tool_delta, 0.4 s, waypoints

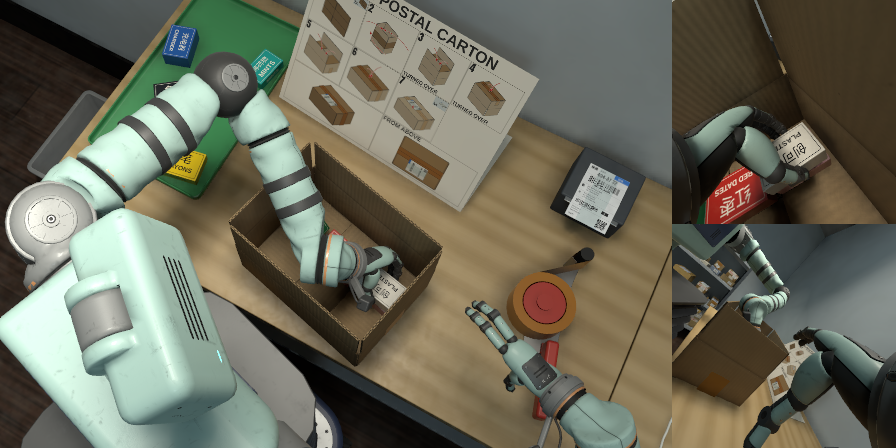R 233 1040 202, -39 81 43, -46 -58 68, 81, tips 13 -31 88, 18 110 90, 4 111 91. L 97 1188 335, 18 93 -31, -67 -12 -74, 45, tips 13 -6 104, 18 -64 105, 3 -64 105. Base. Camera 1245, 1 94 35, 100 -1 0

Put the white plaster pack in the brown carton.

R500500500t500500501i500500500m500499500 L514505461500500500505t500503500i500497500m500496500 B500500500
